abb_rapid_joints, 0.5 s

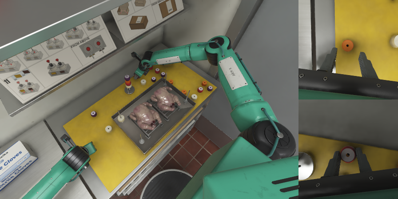R joints 90 42 -119 71 -85 37 11, 770 -343 33, 40 14 -91, 33 -95 0, 34. L joints 83 47 -105 119 -129 66 73, 560 175 78, 42 -8 -91, -18 -98 0, 48. Torso joints 746. Base. Camera 212 73 856, 38 -36 -86, -69 -72 0
T_ROB_R: MoveAbsJ [89.6,41.7,-119.3,71.0,-85.3,37.2,11.5], vmax, fine, tool0;
T_ROB_R: g_MoveTo 34.4;
T_ROB_L: MoveAbsJ [83.3,47.1,-104.7,119.0,-128.8,65.7,72.7], vmax, fine, tool0;
T_ROB_L: g_MoveTo 48.2;
Set_torso [746.0];
Set_base [0.0,0.0,0.0];

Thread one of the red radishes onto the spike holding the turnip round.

T_ROB_R: MoveAbsJ [95.4,45.1,-121.2,81.5,-90.9,39.5,20.2], vmax, fine, tool0;
T_ROB_R: g_MoveTo 30.8;
T_ROB_L: MoveAbsJ [83.3,47.1,-104.7,119.1,-128.8,65.8,72.7], vmax, fine, tool0;
Set_base [-0.1,0.0,0.0];
